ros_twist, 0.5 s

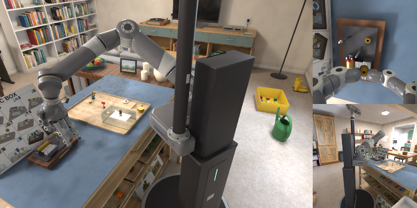R 348 578 928, 7 16 -98, -79 -60 -16, 10, tips 0 -19 158, 30 107 171, 0 14 160, -30 106 171. Base. Camera -539 561 1566, 72 -45 -54, -53 -85 0

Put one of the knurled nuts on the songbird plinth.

twist: {linear: {x: -0.071, y: 0.103, z: -0.069}, angular: {x: -0.31, y: 0.10, z: 0.53}}
gripper: {position: 0.000}
thumb: {thumb_x: 0.000, thumb_y: 0.000, thumb_z: 0.000}
index: {index_x: 0.000, index_y: 0.000, index_z: 0.000}
middle: {middle_x: 0.000, middle_y: 0.000, middle_z: 0.000}
ring: {ring_x: 0.000, ring_y: 0.000, ring_z: 0.000}
cmd_vel: {linear: {x: 0.000, y: 0.000}, angular: {z: 0.000}}
